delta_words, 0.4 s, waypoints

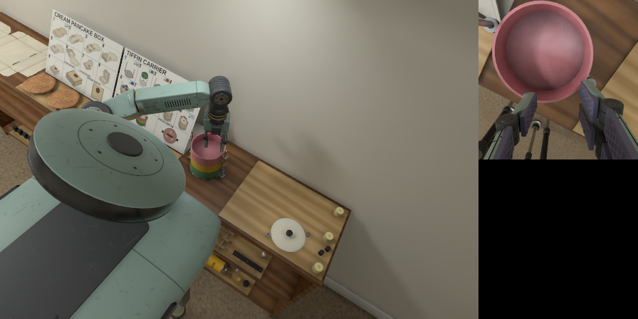R 30 827 689, 1 100 0, 100 -1 -1, 46. Base. Camera 1037, 12 79 60, 99 -15 0

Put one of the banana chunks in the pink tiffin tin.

R right 131 down 13 near 74 ccw 7 close 1 B500500500
